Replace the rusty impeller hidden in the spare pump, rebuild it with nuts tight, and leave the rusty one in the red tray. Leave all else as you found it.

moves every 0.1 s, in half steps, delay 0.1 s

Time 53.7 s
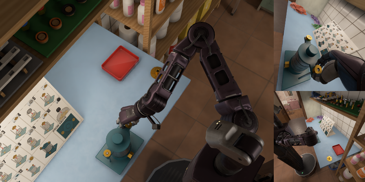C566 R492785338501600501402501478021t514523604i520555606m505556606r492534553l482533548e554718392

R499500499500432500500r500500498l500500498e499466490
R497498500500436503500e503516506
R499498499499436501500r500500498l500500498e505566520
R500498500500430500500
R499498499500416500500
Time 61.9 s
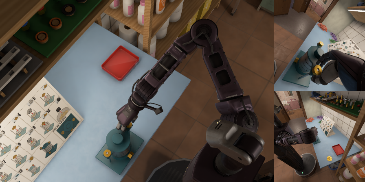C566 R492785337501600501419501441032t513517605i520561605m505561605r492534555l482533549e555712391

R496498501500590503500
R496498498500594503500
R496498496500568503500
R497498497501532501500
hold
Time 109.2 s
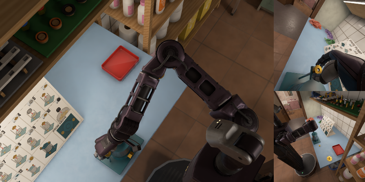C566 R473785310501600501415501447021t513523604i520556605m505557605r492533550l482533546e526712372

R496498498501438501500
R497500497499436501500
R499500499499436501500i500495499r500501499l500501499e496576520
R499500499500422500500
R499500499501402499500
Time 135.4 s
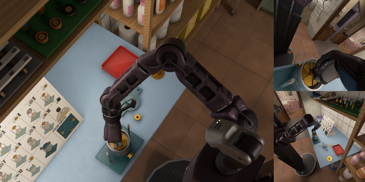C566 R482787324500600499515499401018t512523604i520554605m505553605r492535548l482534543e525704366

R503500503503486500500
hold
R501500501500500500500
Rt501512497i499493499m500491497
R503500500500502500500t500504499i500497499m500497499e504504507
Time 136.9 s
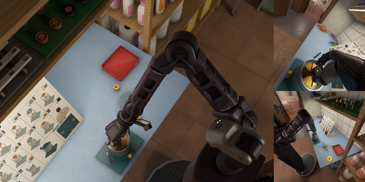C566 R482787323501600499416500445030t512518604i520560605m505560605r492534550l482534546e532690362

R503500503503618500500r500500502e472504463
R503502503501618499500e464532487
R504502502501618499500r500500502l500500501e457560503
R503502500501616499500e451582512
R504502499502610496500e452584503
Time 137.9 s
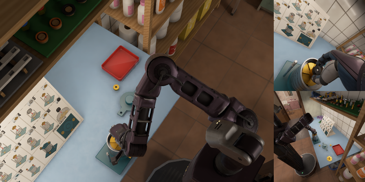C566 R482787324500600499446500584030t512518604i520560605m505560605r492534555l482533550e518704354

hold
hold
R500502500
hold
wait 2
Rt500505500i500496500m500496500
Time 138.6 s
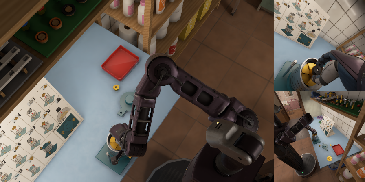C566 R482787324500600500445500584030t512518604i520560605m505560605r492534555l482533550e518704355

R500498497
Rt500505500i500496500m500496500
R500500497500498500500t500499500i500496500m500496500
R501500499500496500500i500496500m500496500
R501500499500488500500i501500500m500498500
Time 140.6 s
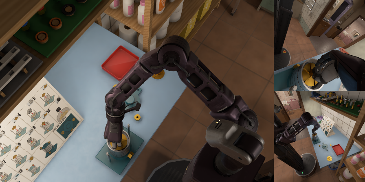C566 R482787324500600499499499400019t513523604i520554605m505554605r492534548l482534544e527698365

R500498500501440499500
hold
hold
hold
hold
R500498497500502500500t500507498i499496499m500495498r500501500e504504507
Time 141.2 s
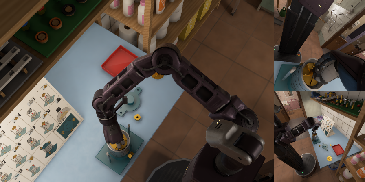C566 R482787324501600500535500406019t512523604i520555605m505555605r492535547l482534543e523709366

R500498497500512500500t500502500i500499500m500499500r500501500e510508518
R501498499501550501500t500499500i500502500m500502500r500499500e532496536
R501500499501590501500t500497500i500504500m500504500r500499500
R501498499499610501500t500497500i500504500m500504500
R500498497499614501500
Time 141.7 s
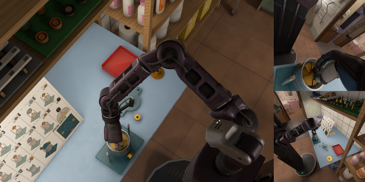C566 R482787324500600501502501400023t512521604i521557605m505557605r492534548l482534543e528707372

R500498494500616500500i500501500r500500501l500500501
R500500494500618500500t500499500l500500503
R500498497500618500500i499501500r500500505l500499503
R500498500501618501500m501501500r500500504l501498503e480450418
R499500501501618501500l501499503e475478436
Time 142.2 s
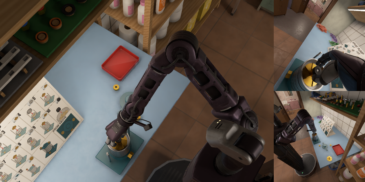C566 R482787323500600499416500446028t512519604i520559605m505560605r492534549l482534546e532690362

R500502500503618500500r500500502l501499502e469506463
R500502500501616499500e462534488
R501502499500614497500r500500502l500500501e456560505
R502502496500616497500l500500501e450584513
R503502494500608497500r500500502e452584503
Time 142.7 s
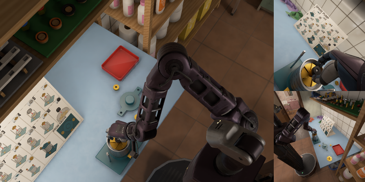C566 R482786324499600499411499545029t512518604i520560605m506561606r492534554l482532549e524693355

R503502494501572499500l500500501
hold
hold
hold
hold
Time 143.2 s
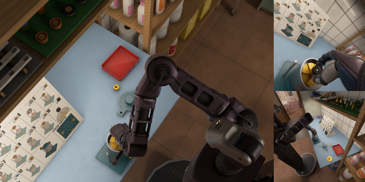C566 R482787324500600500446500584029t512518604i520560605m506561606r492534555l482532550e517704354

Rt500505500i500496500m500494500
hold
Ri500496500m500494500
Rt500499500i500495500m500494500
R500500500500496500500m500499499
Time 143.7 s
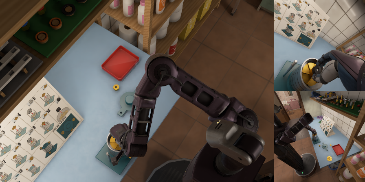C566 R482787324500600500445500584022t512521605i520557605m506556606r492534556l482532550e517704354

R500500500500488500500t501503500i500499500m500498499
R500500497500450500500t501510498i500499499m499496498r500500499l500501499e520480519
R500500497499412499500t502516496i500497498m499494498r500500497l501500498
R501498499499388499500t501515496i499495498e555496579
R501498499500384500500i499494499m500493498l501500498
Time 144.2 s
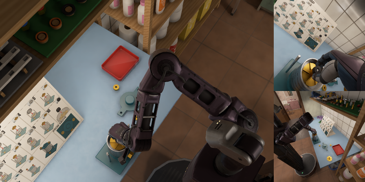C566 R482787324500600500421500561020t513522604i520555605m505554605r492534554l482533549e521701359

R500500500500384500500r500500498l500500498
R501500499500384500500t498513497r500500498e554486545
R501498499499384501500t498513496r500500498l500500498
R500500497499384501500
R497498497499396501500m500492497r500500498l500501498e480444432
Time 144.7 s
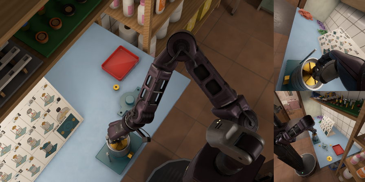C566 R482787324500600501407501463019t514524604i520555605m505554606r492534551l482533546e535699373

R497496497499408501500e472472445
R500498497500408497500e473506476
R500500497500398497500t498514496m500494497r500501498l500501499e472536501
R500498497501388499500e468560515
R500498497500386500500e465580518
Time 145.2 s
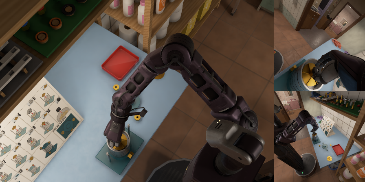C566 R482787324500600499471499404019t513522604i520554605m505554606r492534549l482534544e529695364

R500500500501404499500e468576512
R500498500501446499500r499501499l500501499
hold
R500500497
hold
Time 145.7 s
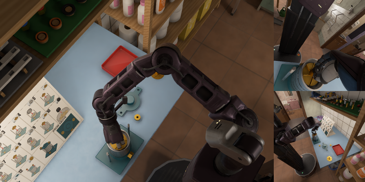C566 R482787324501600500535500406019t512524604i520555605m505555606r491535547l482535543e523709366

Rt500510497i499495498r500501500
Rt500504499i500498499m500497499
R500498497501506501500t500499500i500501500m500501500r500499500e507506510
R500498497501540501500t500497500i500503500m500503500r500499500e528502534
R500500497500584500500t500496500i500505500m500505500
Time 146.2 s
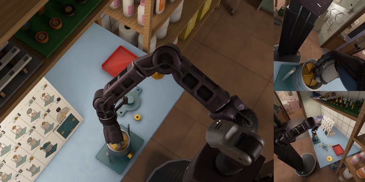C566 R482787324500600500531500405021t512522604i520556605m505556606r491535547l482536543e523709367

R501498499500610500500
R503498497500616500500m500503500r500500501l500500501
R502498496499618501500l500499503
R499498496500616500500r500499505l500499503
R499498496500618500500t501500500m501500500r500499504l501498505
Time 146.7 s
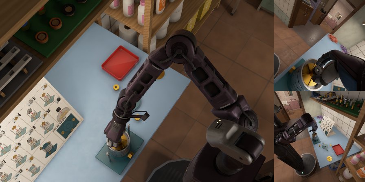C566 R482787324501600499439500420029t512519604i520560605m505561606r492535548l481535544e533698370

R499500499501618501500l500499503e482446417
R500500500501618501500r500500502l500500502e477472432
R501500501503616500500l500500501e473500457
R501502501501616499500r500500502e464528481
R501504499501614499500e456556502
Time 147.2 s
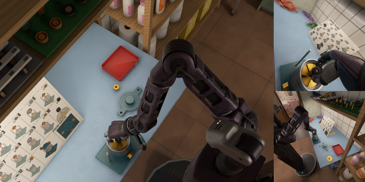C566 R482786324499600499401499513029t513519604i520560605m506561606r492534553l482534548e529687354

R500502497501616499500r500500502l500500501e450580510
R502502496500614497500e449588506
R503502494500578497500
R502500493501534499500r500500501
Rl501499501
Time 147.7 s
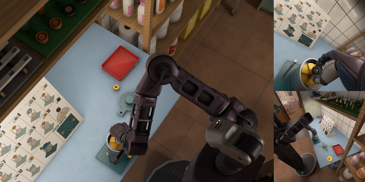C566 R482787324500600500445500583029t513518604i520560605m506561606r492534555l481534549e518703355

R500500497500500500500
hold
Rt500504500i500496500m500494500
hold
Rt500504500i500496500m500494499
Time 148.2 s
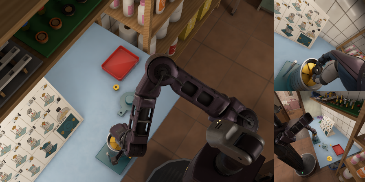C566 R482787324500600500445500584025t513520604i520558605m506558606r492534556l482533550e517703354

Rt500499500i500495500m500494499
R501500499500498500500m500499499
R501500499500496500500i500495500e501510510
R500500497500478500500t500506499i499499499m500498499l500500499e508500515
R500500497500438500500t501510498i499497498m499495498r500500498l500500498e525474518
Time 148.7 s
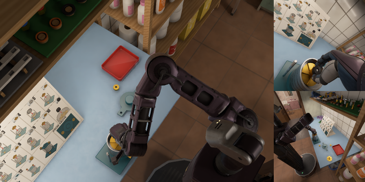C566 R482787324500600500443500582023t513519604i520554606m506555605r492534556l482533550e518704355

R502498496500402500500i499497499e543480550
R503498497500388500500t500510498r500500497l501500498
R503498500499384499500t499510498i499495499m500495499l501500498
R501498499500382500500t499510497i499494498m500494498r500500498
R501500499500382500500t499511497i499493498m500493498r500500498l500500498e550484541
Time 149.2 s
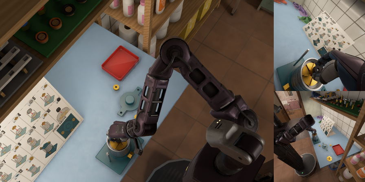C566 R482787324501600500400501509019t514523604i520555605m505555605r492534553l483533547e528702368

R501500499499382501500t498511497r500500498l500500498
R499498499497386500500r500500498
R497496497499398501500r500500498l500501498e475450431
R497496497499406501500e473484455
R501498499501402499500t499513497r500501498e475518487
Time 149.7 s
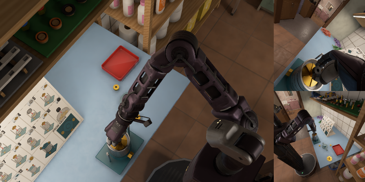C566 R482787323499600500437499422019t513521604i520553605m505553605r492534550l482533545e532692365

R500498500501392499500e471546507
R500498500501386499500e467568517
R500500500501388499500e464582517
R500500500501418499500t498512496i499495498r500501499l500501499e471568510
R499500499501462499500
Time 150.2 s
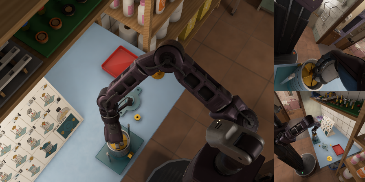C566 R482787324500600500527500404019t513522604i520554605m505554605r492534548l482534544e525705366

hold
hold
R499498499500504500500t498508498i500495499m500494498
R499498499500512500500t499504499i500498499m500497499e509508516
R499498499501550501500t500499500i500501500m500501500e531500537
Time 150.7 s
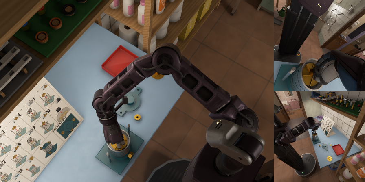C566 R482787324501600500534500406019t512523604i520554605m504554605r492535547l482535543e523709366

R500500500501590501500t500498500i499503500m500503500
R500498500499612501500t500497500i499504500m500504500
R500498497499618501500m500502500
R500498494500620500500i500501500
R500498494500618500500m500502500r500500501l500500501
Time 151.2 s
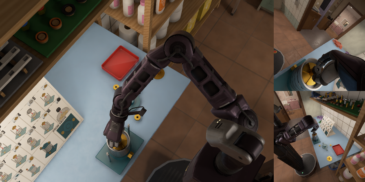C566 R482787324500600500453500411027t512519604i519559605m505558606r492535547l482535543e532701372

R500498497500616500500i500501500r500499503l500499503
R500500500500618500500e481452423
R499500501501618501500l500500501e476478438
R501502501503618500500r500500502l500500501e471506462
R503502500501616499500l500500501e464532487
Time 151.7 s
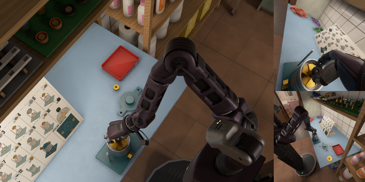C566 R481786324499600499400499495029t512518604i519560605m505560606r492534550l482534545e530687355

R504502499501618499500e455560503
R501502499501616499500r500499502l500500501e450582513
R503502497500610497500m501500500r500499502l500500501e452584506
R504502496500572497500r500500503l501499503
hold
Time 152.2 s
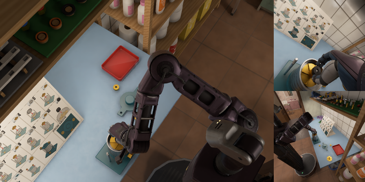C566 R482786324500600499441500580029t512518604i519560605m505560606r492533553l482534547e519701355

R502500496
R500498497500500500500
hold
Rt500504501i501497501m500494500
hold
Rt500504500i500496500m500494499
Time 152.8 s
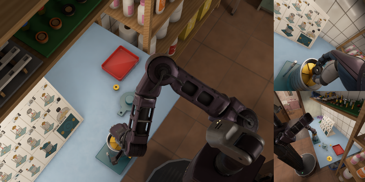C566 R482786324500600500445500584028t512519604i520559605m506559606r492534555l482533550e518704354

R500500500t501500500i500493500m500494500
R500500500500498500500i500493500m500499500
R501500499500496500500t500502500i500498500m500499500
R500500497500472500500t500509498i499499499m500497498
R500500497500430500500t501514497i499497498m499495498r499500498l500500498e528474526
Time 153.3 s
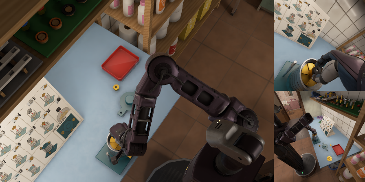C566 R482786324500600500444500583022t513520605i521554606m506555606r492534555l482533550e518703355

R501500499500396500500t501512497i499496498e548490565
R503500497500384500500i499496498m500495498r500500497e562534611
R501500499500384500500t499512497i499494499m500494498l501500498
R500500500500382500500t499512497i499493498m500493497r500500498
R501500499500388500500t498513496r500500498l501500498
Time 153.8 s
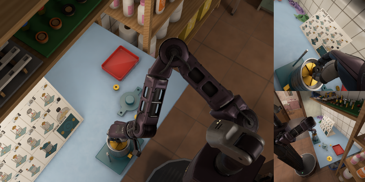C566 R482787324501600500401501515019t514523604i520555605m505554605r492534552l482533547e529706372

R501500499497396500500r500500498l500500498e526452493
R500500497497406500500r500500498
R496498498499420501500t499512497m500492497r500500498l500500498
R496496498500434503500e474456435
R499498499499442501500e484494477
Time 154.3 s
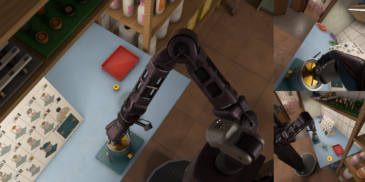C566 R482787324500600500425500433019t513523604i520554605m505554605r492534550l482533544e533692366

R501500501500440497500t498514496m500495498r500501499l500501499e487516501
R500498500501422499500e481530506
R500498497500400500500e474552516
R500500497500386500500e468574521
R499500499500388500500r499501499l500501500e465586518
